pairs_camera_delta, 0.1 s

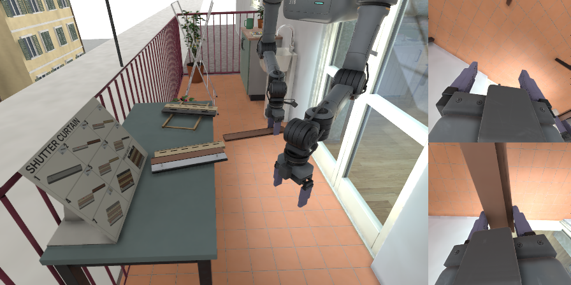R 294 -65 1229, 3 84 54, -23 -52 82, 55. L 233 152 764, 3 84 54, -50 -46 74, 94. Base. Camera 639, -3 -84 -54

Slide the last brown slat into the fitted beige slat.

R: position x=-4 y=+1 z=-1 rotation rx=+0.9 ry=-0.3 rz=+0.4 grip=-10 | L: position x=+0 y=+0 z=+0 | base forward=+0 left=+0 turn_left=+0.0
